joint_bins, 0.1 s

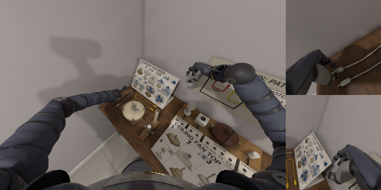R joints 33 57 -18 126 48 -71 47, 538 -250 395, 30 26 -92, 95 0 31, 14, tips 15 26 124, 15 67 125, 6 44 74, -10 40 66, -22 39 59. L joints 64 25 -101 61 39 -70 111, 628 263 35, -2 2 -100, -60 -80 0, 0, tips 15 -37 124, 18 -58 127, 7 -43 65, -10 -41 57, -21 -41 53. Torso joints 827. Base. Head 0 50. Camera 127 0 734, 64 0 -76, 0 -100 0

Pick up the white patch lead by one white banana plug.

128 128 128 128 128 128 128 37 128 128 128 128 128 128 128 128 128 128 128 128 128 128 128 128 128 128 129 128 127 128 0 128 128 128 128 128 128 128 128 128 128 127 127 128 128 127 128 128 128 128 128 128
